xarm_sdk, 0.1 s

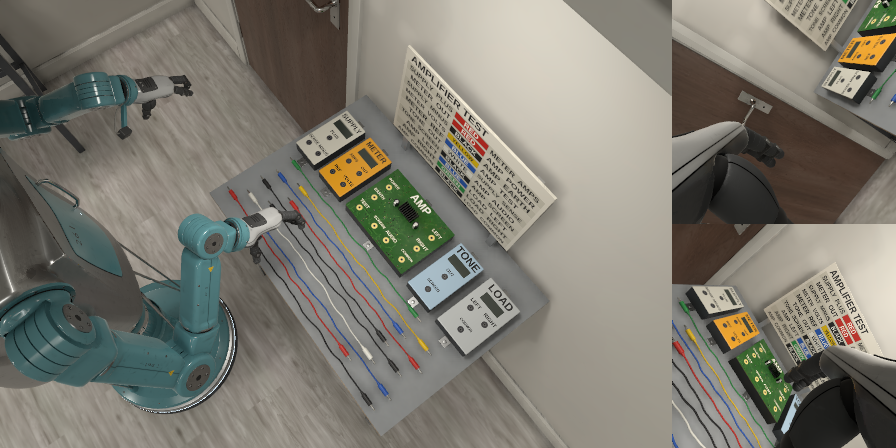R 426 -223 266, 10 -25 -96, 99 9 9, 96, tips 15 -12 123, 21 106 124, 4 106 125. L 426 223 265, 11 25 -96, -99 8 -9, 96, tips 15 12 123, 21 -106 124, 4 -106 125. Base. Camera 289 -603 1348, 22 28 -93, 78 -62 0
right.set_servo_cartesian([426.1, -223.4, 266.0, 174.9, 14.9, 93.6])
right.set_gripper_position(850)
right.move_thumb(15.0, -12.0, 123.1)
right.move_index(21.2, 105.7, 124.2)
right.move_middle(4.0, 106.3, 125.3)
left.set_servo_cartesian([425.8, 223.1, 265.3, -174.8, 14.9, -93.5])
left.set_gripper_position(850)
left.move_thumb(15.2, 12.0, 123.1)
left.move_index(21.2, -105.6, 124.2)
left.move_middle(4.1, -106.2, 125.3)
base.move(0.0, 0.0, 0.0)

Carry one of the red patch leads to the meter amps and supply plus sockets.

right.set_servo_cartesian([426.1, -223.4, 244.0, 175.0, 15.0, 93.6])
right.move_index(21.2, 105.6, 124.3)
left.set_servo_cartesian([425.8, 223.1, 244.3, -174.8, 14.9, -93.5])
